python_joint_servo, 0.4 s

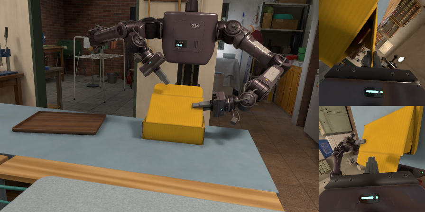R joints 68 54 -67 113 -62 13 -28, 450 -48 1023, 3 69 -72, -6 -72 -69, 0. L joints 32 54 -55 91 -34 41 -21, 486 85 933, 12 -98 -17, 58 -7 81, 8. Torso joints 755. Base. Camera 1494 118 1200, -95 -18 -26, -20 98 6
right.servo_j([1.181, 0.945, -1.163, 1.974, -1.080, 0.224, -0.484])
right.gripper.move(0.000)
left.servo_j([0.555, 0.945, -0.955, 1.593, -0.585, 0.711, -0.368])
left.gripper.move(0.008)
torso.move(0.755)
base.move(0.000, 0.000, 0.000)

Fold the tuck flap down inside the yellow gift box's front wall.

right.servo_j([1.282, 0.718, -1.227, 2.010, -1.191, 0.003, -0.380])
left.servo_j([0.559, 0.944, -0.958, 1.589, -0.591, 0.705, -0.366])
left.gripper.move(0.000)
